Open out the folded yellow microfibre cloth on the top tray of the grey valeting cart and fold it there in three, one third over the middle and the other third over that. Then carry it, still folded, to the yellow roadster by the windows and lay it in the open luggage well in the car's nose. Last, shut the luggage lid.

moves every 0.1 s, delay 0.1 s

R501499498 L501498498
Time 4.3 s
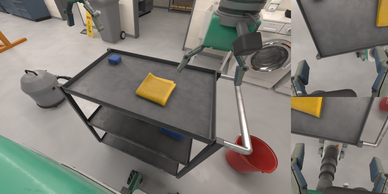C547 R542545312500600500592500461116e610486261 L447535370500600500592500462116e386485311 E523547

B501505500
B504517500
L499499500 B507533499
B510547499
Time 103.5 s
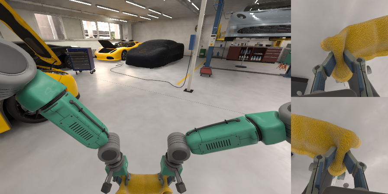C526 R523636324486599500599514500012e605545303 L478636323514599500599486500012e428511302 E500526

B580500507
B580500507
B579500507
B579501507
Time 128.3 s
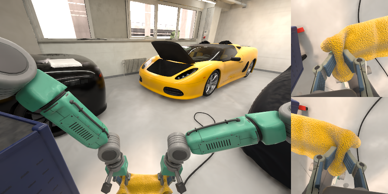C526 R523636323486599500599514500012e605545307 L478636323514599500599486500012e428511306 E500526

B574500500
B572500501
B570500501
B568500501
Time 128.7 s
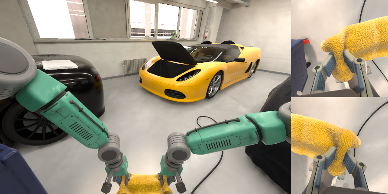C526 R523636323486599499599514500012e605545304 L478636323514599500599486500012e428511302 E500526

B567500500
B565500500
B562500500
B560500501
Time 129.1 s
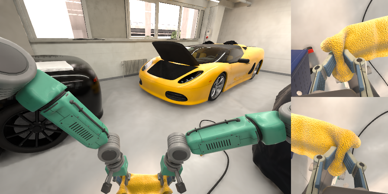C526 R523636323486599500599514500012e605545304 L478636323514599500599486500012e428511302 E500526

B557500501
B555500501
B552500500
B549500500
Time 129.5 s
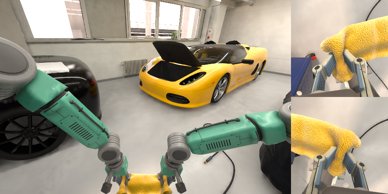C526 R523636323486599500599514500012e605545305 L478636323514599500599486500012e428511303 E500526

B546500500
B543500501
B540499501
B537499500
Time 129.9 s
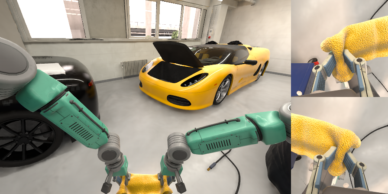C526 R523636323486599500599514500012e605545307 L478636323514599500599486500012e428511306 E500526

B534500500
B531500500
B527500501
B524500500
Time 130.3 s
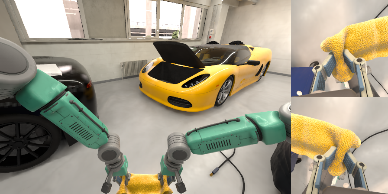C526 R523636323486599500599514500012e605545306 L478636323514599500599486500012e428511304 E500526

B520500500
B517500500
B513500500
B510500500
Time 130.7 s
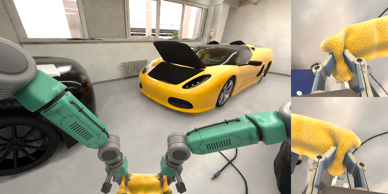C526 R523636323486599500599514500012e605545307 L478636323514599500599486500012e428511305 E500526

B506500500
hold
B503500500
B508500500
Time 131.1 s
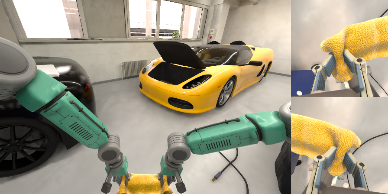C526 R523636323486599500599514500012e605545307 L478636323514599500599486500012e428511306 E500526

B515501500
B521501499
B528501499
B534502499
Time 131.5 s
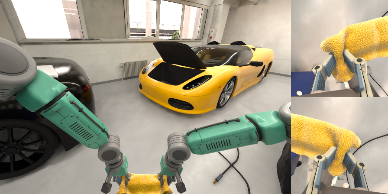C526 R523636324486599500599514500012e605545306 L478636323514599500599486500012e428511305 E500526

B539502499
B544502499
B550502499
B555502498
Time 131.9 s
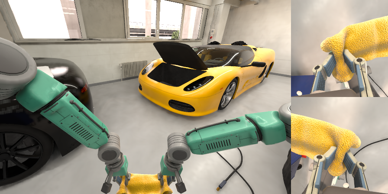C526 R523636324486599500599514500012e605545308 L478636323514599500599486500012e428511306 E500526

B559503498
B563503498
B566503498
B569503498
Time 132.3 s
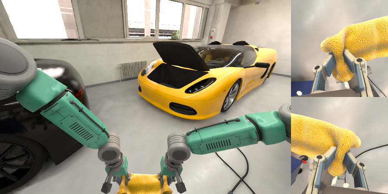C526 R523636324486599500599514500012e605545304 L478636323514599500599486500012e428511303 E500526

B572503498
B575503497
B576503497
B577503498
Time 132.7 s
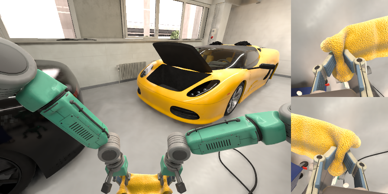C526 R523636324486599500599514500012e605545304 L478636323514599500599486500012e428511302 E500526

B577503498
B578503498
B577504497
B576504497
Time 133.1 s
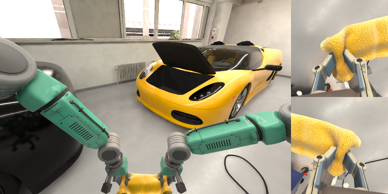C526 R523636323486599500599514500012e605545303 L478636323514599500599486500012e428511302 E500526

B574503498
B572503498
B570503498
B567503498
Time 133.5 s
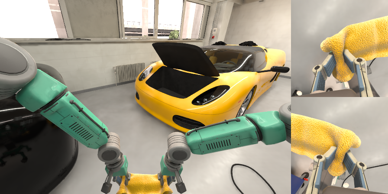C526 R523636323486599500599514500012e605545304 L478636323514599500599486500012e428511302 E500526

B563503498
B559503498
B554502498
B550502499
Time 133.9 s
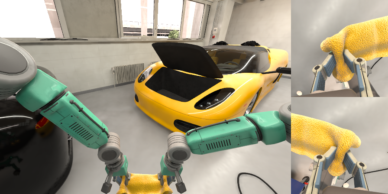C526 R523636323486599500599514500012e605545304 L478636323514599500599486500012e428511303 E500526

B544502499
B539502499
B533501499
B528501499
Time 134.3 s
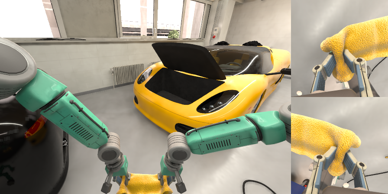C526 R523636323486599499599514500012e605545305 L478636323514599500599486500012e428511304 E500526

B522501499
B515501499
B508500500
B504500500
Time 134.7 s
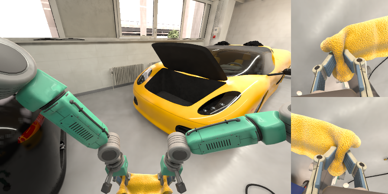C526 R523636323486599499599514500012e605545307 L478636323514599500599486500012e428511305 E500526

B504502499
B509504496
B515506494
B522509493
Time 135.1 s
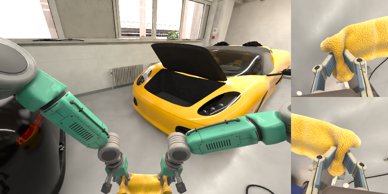C526 R523636324486599500599514500012e605545308 L478636323514599501599486500012e428511305 E500526

B527511491
B533513489
B537515487
B542517485
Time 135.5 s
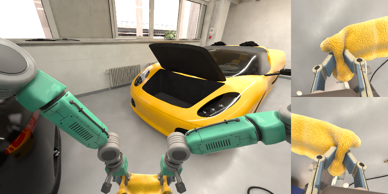C526 R523636324486599500599514500012e605545306 L478636323514599500599486500012e428511304 E500526

B547518483
L499499499500501500500 B552520482
B556521481
B560523480
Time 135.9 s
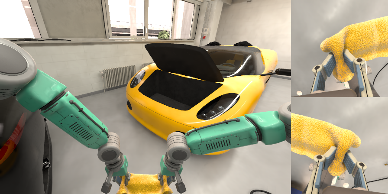C526 R523636324486599500599514500012e605545306 L478636323514599500599486500012e428511303 E500526

B563524478
L500498499 B565525477
B567526476
B570527476
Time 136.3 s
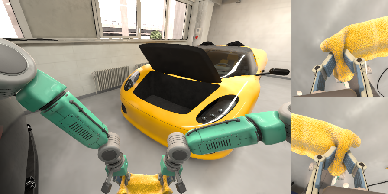C526 R523636324486599500599514501012e606545305 L478636323514599500599486500012e428511302 E500526

B571527476
B572527475
B572528475
B573528475
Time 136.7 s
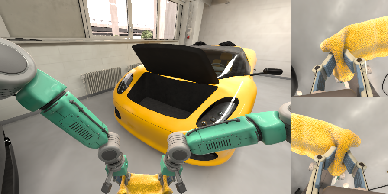C526 R523636323486599500599514501012e606545305 L478636323514599500599486500012e429511302 E500526

B572528475
B571527475
B569527476
B568526477
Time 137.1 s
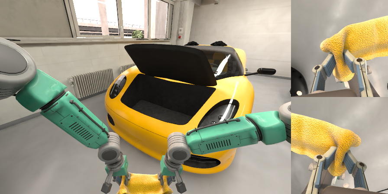C526 R524636323486599500599514501012e606545305 L479636323514599500599486500012e429511302 E500526

B566525477
B563524478
B559523480
B555521481
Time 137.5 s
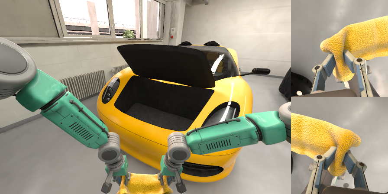C526 R524636323486599499599514501012e606545305 L479636323514599500599486500012e429511302 E500526

B551520482
B547518483
B543517485
B538515487
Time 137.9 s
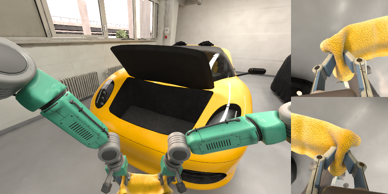C526 R524636323486599500599514501012e606545306 L479636323514599500599486500012e428511303 E500526

B532513489
B527511491
B521509493
B516506494
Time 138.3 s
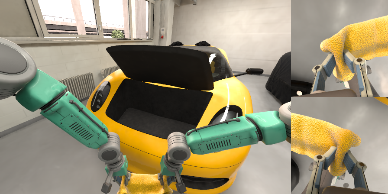C526 R524636323486599500599514501012e606545306 L479636323514599500599486500012e428511304 E500526

B510504496
hold
hold
hold
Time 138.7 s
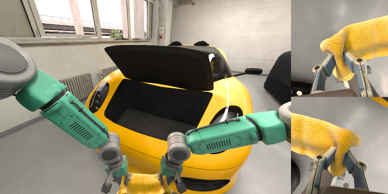C526 R524636323486599499599514501012e606545307 L479636323514599500599486500012e428511306 E500526

B502502499
B507506496
B514512492
B522518487
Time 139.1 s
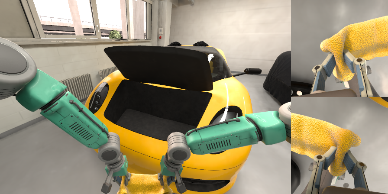C526 R523636324486599500599514501012e605545308 L478636323514599500599486500012e427511305 E500526

B530524483
B536530480
B542534477
B547538473
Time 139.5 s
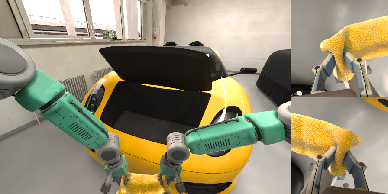C526 R522636324486599500599514501012e603545308 L477636323514599500599486500012e426511306 E500526

B551540471
B554542470
B557544469
B558545468
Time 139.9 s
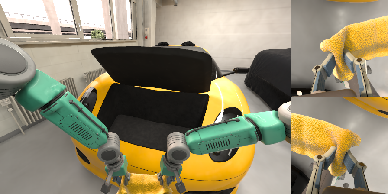C526 R523636324486599500599514501012e606545306 L478636323514599500599486500012e428511303 E500526

B557545468
B555544469
B552542470
B549539472
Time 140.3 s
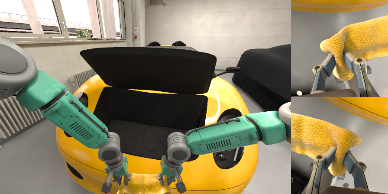C526 R524636323486599500599514501012e607545306 L479636323514599500599486500012e429511302 E500526

B544535475
B539531478
B532526482
B525520486
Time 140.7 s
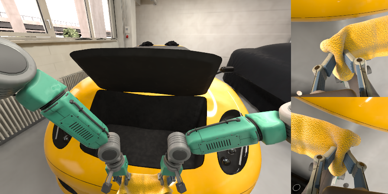C526 R524636323486599499599514501012e607545306 L479636323514599500599486500012e429511303 E500526

B517514490
B510508494
B506505497
B509508496
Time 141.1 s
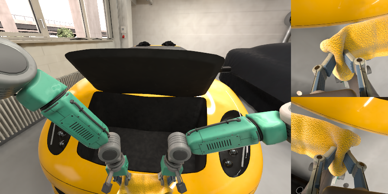C526 R524636323486599499599514501012e607545307 L479636323514599500599486500012e429511306 E500526

B519516491
B531525486
B541533482
B547538479
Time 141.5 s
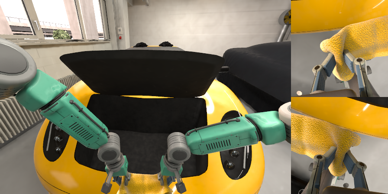C526 R522636324485599500599515501012e604545307 L477636323513599500599487500012e427511304 E500526

B551539478
B551538478
B548536479
B542532481
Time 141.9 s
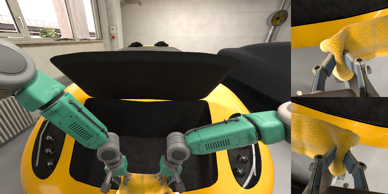C526 R523636323486599500599514501012e606545306 L478636323514599500599486500012e429511303 E500526

B534526485
B524518489
B512509495
hold
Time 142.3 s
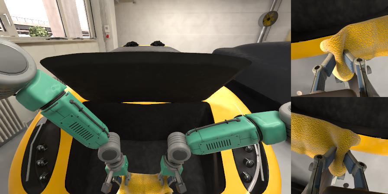C526 R524636323486599499599514501012e607545306 L479636322514599500599486500012e430511304 E500526

hold
hold
hold
hold
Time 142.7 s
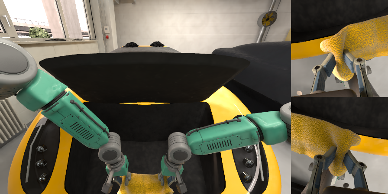C526 R524636324486599500599514501012e606545307 L479636323514599500599486500012e428511306 E500526

hold
hold
hold
hold
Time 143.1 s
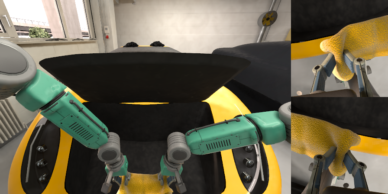C526 R523636324486599500599514501012e605545307 L478636323514599500599486500012e428511306 E500526

hold
R501500507501500500500 L501500507501500500500
R503502518502500501500 L503502516502499499500
R505505531503500501500 L505505528503498499500
R507508540504499502500e499510500 L506508537504498498500
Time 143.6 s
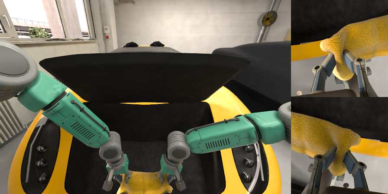C526 R524637327486599501599514501012e605545308 L479637326514599501599486501012e428512307 E500526

R507510545504499502500e495516501 L507510543505498498500
R506513546504499502500e493517501 L506512543505498498500
R503515541505500502500e488517503 L504515539505498498500
R502520533e487520502 L501520532504499498500
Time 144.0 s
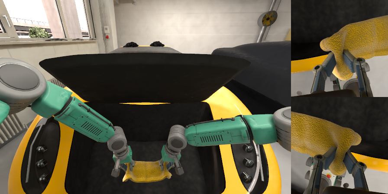C526 R526642345483598505599517504012e603550308 L482642343516598507599484504012e427523310 E500526

R500527528504501501500e482525503 L499528528504500499500
R498535527504501501500e479530501 L498535527504500499500
R498542524504501501500e477536499 L498542524504500499500
R498541521503501501500 L498541522
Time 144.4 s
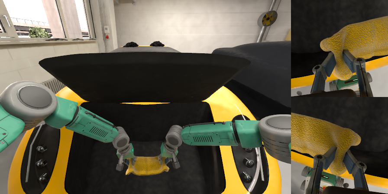C526 R527653358482598509598518505012e597559309 L482653356517598511598482504012e428537312 E500526

R498533515503501501500 L499533515503500499500
R499523510 L499523509
R500511504 L500511504
hold
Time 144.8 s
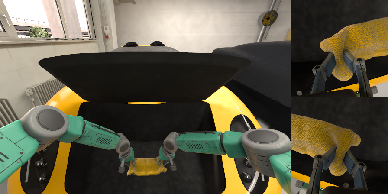C526 R526667365481597512598519505012e589570307 L481667363518597514598481504012e430553311 E500526

hold
hold
R499498499500500501500
hold
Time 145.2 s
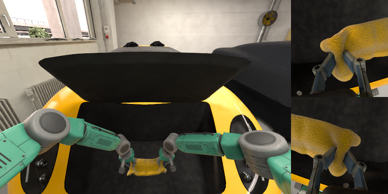C526 R526668366481597513598519505012e588570307 L481668363518597515598481504012e431555311 E500526

L501498498
hold
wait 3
R500499499 L500499499
R500503499e498508499 L500502499e498510499
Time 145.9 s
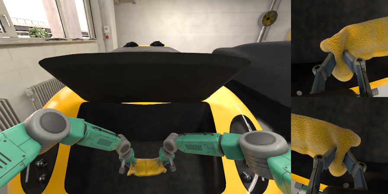C526 R526668366480597513598519505012e588571307 L481668363518597515598481504012e431555311 E500526

R500508499e498514499 L500508499e498515499
R500514498e498519499 L500514498e498520499
R500518499e498522499 L500518499501500499500e499524499
R500523499e496526499 L500522499e500528499
